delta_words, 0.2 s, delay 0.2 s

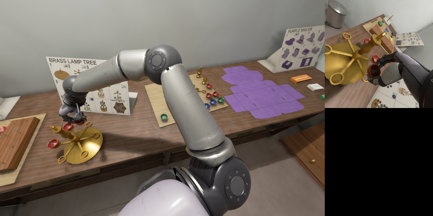R -370 418 238, 0 100 0, -99 0 -12, 34, tips 13 15 104, 20 61 105, 5 61 105, -9 36 47. Base. Head -31 54. Camera 557, 0 81 59, 100 0 0

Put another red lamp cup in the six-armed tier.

R left 1 up 7 away 16 cw 3 close 14t501512498i499495499m500495499r500500500 B500500500
